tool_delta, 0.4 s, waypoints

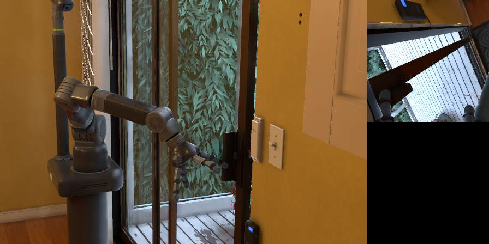R 73 626 1728, 58 79 -19, -41 49 77, 150, tips 0 -113 127, 115 0 129, 0 113 129, -92 -21 142. Camera 1585, 0 24 97, 100 -1 0

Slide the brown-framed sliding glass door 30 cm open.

R455581470484497485500t500499500i500500500m500501500r452532448
